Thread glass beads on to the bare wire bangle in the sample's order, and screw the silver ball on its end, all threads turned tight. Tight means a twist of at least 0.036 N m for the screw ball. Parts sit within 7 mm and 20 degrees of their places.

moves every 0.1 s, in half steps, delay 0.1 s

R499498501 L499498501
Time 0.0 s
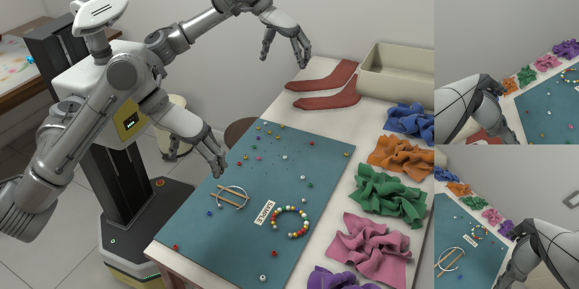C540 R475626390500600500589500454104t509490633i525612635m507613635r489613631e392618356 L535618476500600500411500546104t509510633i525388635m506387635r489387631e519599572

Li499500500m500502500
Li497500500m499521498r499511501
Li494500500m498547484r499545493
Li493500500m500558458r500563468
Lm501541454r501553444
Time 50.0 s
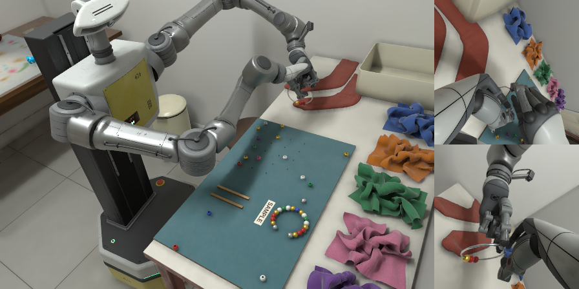C540 R563663505553585493574458553010t517532622i518570624m507547578r489544570e469651423 L554661511455517412442420514001t517461634i517437635m507451568r489453560e497610619

R464482463r500499502 Lt508485495
R455498444500500506500 Lt508484495
R448518437503502516500e475502436 Lt508484495
R449534449504502526500 Lt508484494
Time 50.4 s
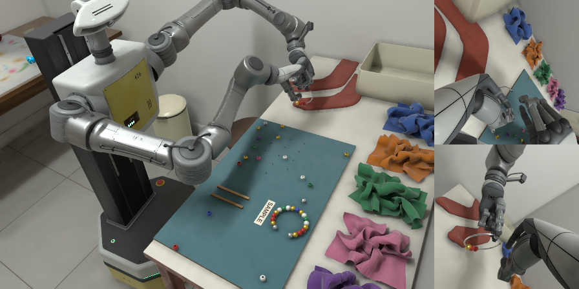C540 R554663495549587493575461553010t517532622i518570624m507547580r489543571e465651412 L554660511455517412442420514001t517461634i517437635m507451568r489453560e497610619

R456542472504500534500 Lt508484494
R462544494505500538500 Lt508484495
R466542501505502541500 Lt508485495
R467540503505502538500 Lt508485495
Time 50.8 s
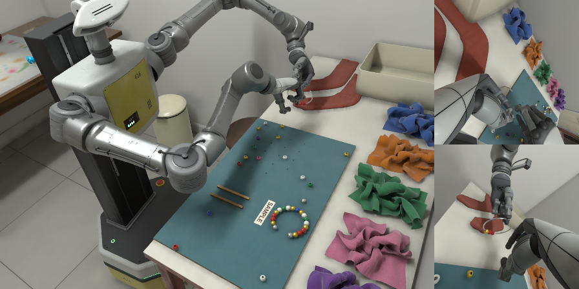C540 R545673492526597497583480551010t517532622i518570624m507547580r489543571e464650408 L554661511455517412442420514001t517461634i518437635m507451568r489453560e497610619

R472536501505502536500 Lt508484495
R476530500504500529500 Lt508484495
R480522502503500521500 Lt508484495
R487514501502500514500 Lt508484495
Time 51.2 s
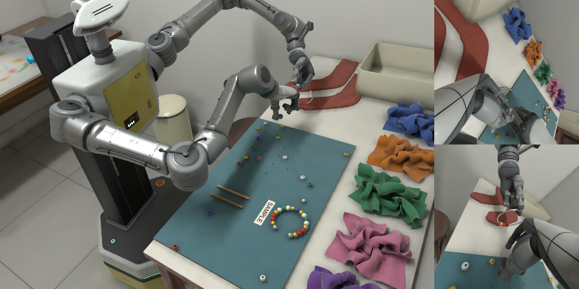C540 R539680493505600500586496550010t517532622i518570624m507547580r489543571e464650409 L554660511455517412441420514001t517461634i517437635m507451568r489453560e497610619

R493504501 Lt508484495
Lt508484494
R497498500 Lt508484494
Lt508484494
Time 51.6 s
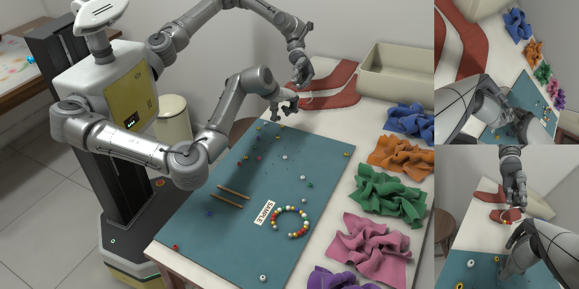C540 R539681493502600500586498550010t517532622i518570624m507547580r489543571e464650410 L554660511455517412441420514001t517461634i517437635m507451568r489453560e497610619

Lt508485495
R497500500 Lt508485495
R497516500 Lt508485495
R497534500 Lt508485495i502516494
R497540500 Lt508485495
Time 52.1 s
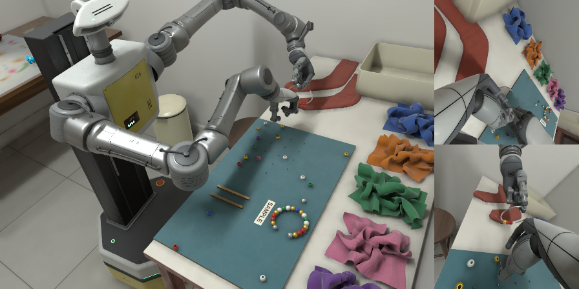C540 R539684493502600500586498550010t517532622i518570624m507547580r489543571e464653410 L554660511455517412441420514001t517461634i517437635m507451568r489453560e497610619

R497538500 Lt508484495
R494530500 Lt508485495
R496522498 Lt508484495
R497510500 Lt508484494
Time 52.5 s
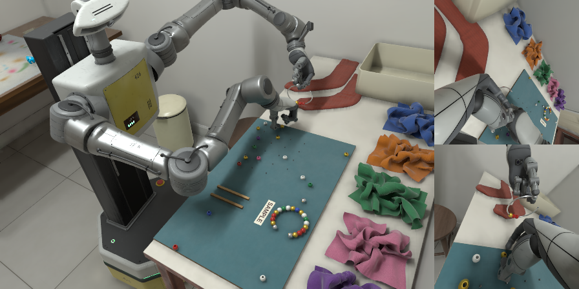C540 R538691493502600500586498550010t517532622i518570624m507547580r489543571e463657410 L554661511455517412442420514001t517461634i517437635m507451568r489453560e497610619

Lt508484494
Lt508484495
R499500499 Lt508485495
Rt500502500i500499500 Lt508485495
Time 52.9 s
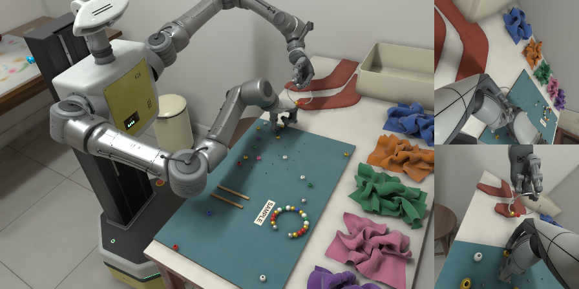C540 R538692493502600500586498550010t517532622i518569624m507547580r489543571e463658410 L554660511455517412441420514001t517461634i517437635m507451568r489453560e497610619

Rt501505500i501495500 Lt508484495
Lt508484495
Rt501505500 Lt508484495
R496500498t501505500i500495500 Lt508484495
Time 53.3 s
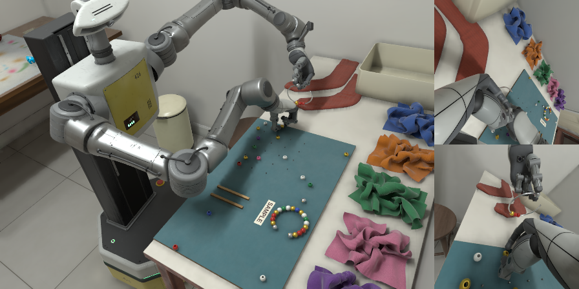C540 R539692493502600501586498550004t517536622i519566624m507547580r489543571e463658410 L554661511455517412442420514001t517461634i517437635m507451568r489453560e497610619

Rt501505500i500495500 Lt508484494
Rt500501500i500499500 Lt508484494
Rt500503498i500497498m500500499r500500499 Lt508484494
Rt500506498i501494497m500500497r500500497 Lt508485495
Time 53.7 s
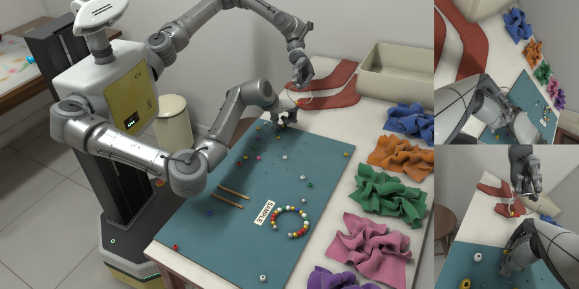C540 R538692493502600501586498550001t518539623i519565624m507547580r489543571e463658410 L554660511455517412441420514001t517461634i517437635m507451568r489453560e497610619

Rt500508497i501492496m500500496 Lt508485495
Rt500507497i501493497r500500497 Lt508485495
R499492499t500507497i501493497m500500497r500500497 Lt508485495
R499484499t500507498m500500497r500500497 Lt508485495
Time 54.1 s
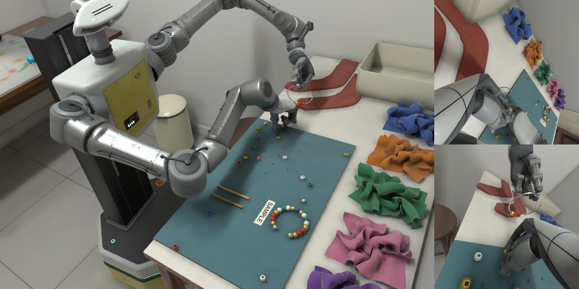C540 R538692493502600500586498550000t518540622i519564623m507547576r489543568e463657410 L554660511455517412441420514001t517461634i517437635m507451568r489453560e497610619

R497470500t500507498m500500497r500500497 Lt508485495
R497456500t500507498m500500497r500501497 Lt508485495
R504440502499500493500 Lt508485495
R511428501498500483500t500507498m500500497r500501497e507462499 Lt508485495
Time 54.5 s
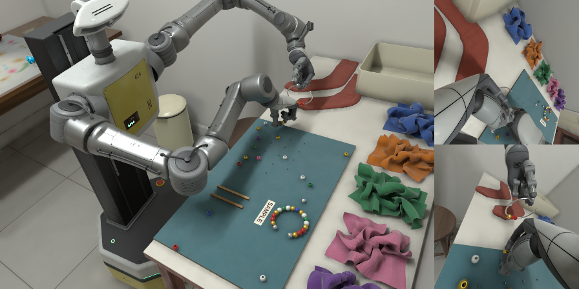C540 R539685493502600500586498550000t518540622i519564623m507547572r489544564e464653410 L554660511455517412442420514001t517461634i517437635m507451568r489453560e497610619

R520428501496500471500t500507497m500500497 Lt508485495
R525438501495500464500t500507497m500500497r500501498 Lt508485495
R528448501495498462500t500507497m500501498 Lt508485495
R531452502493498460500t500507498r500502499 Lt508485495
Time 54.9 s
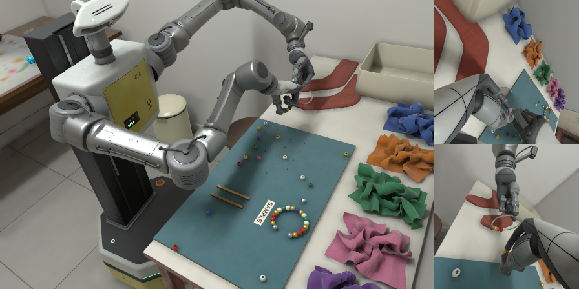C540 R544672493523597497584482551000t518540622i519564623m507547569r489545561e464648409 L554660511455517412442420514001t517461634i517437635m507451568r489453560e497610619

R534454507493498460500t500507498 Lt508485495
R538458515495500462500t500507498 Lt508485495
R542468535494500470500t500507497 Lt508485495
R544480552497500481500t500507497 Lt508485495
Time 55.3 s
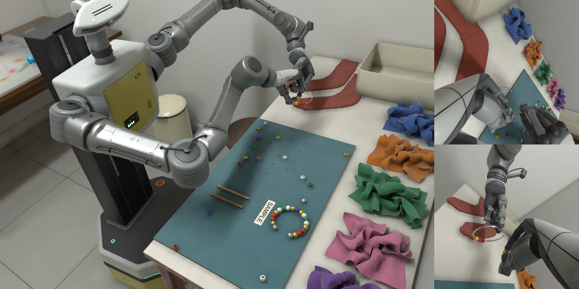C540 R553662495548588493576462553000t518540622i519564623m507548568r489546560e466649414 L554660511455517412441420514001t517461634i517437635m507451568r489453560e497610619

R534490553499498490500t500507497 Lt508485495
R524494541t500507498 Lt508485495
R510498520t499507498 Lt508485495
R503498506t499507498 Lt508485495
